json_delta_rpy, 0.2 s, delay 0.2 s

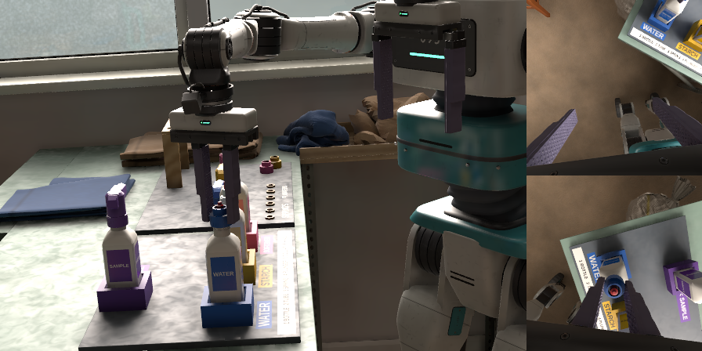R 582 -25 187, 0 0 -100, 52 -86 0, 33. L 361 187 333, 0 0 -100, 0 -100 0, 128. Base. Camera 1236 1092 610, -53 -80 -27, -82 57 -6

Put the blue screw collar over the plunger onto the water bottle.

{"right": {"position": {"x": -0.1, "y": -0.4, "z": -6.0}, "grip": 0.18}}
